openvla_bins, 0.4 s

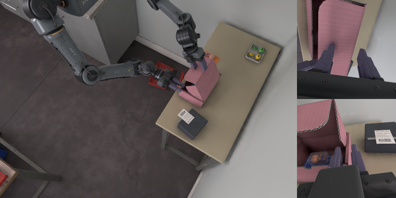R 176 -62 1251, 86 51 -4, -50 81 -32, 22. L 263 -163 1178, 47 59 66, 68 24 -69, 50. Base. Camera 2040, -4 -37 -93

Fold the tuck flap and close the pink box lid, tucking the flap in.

141 150 129 133 121 120 60 128 128 128 128 128 128 136 128 128 128
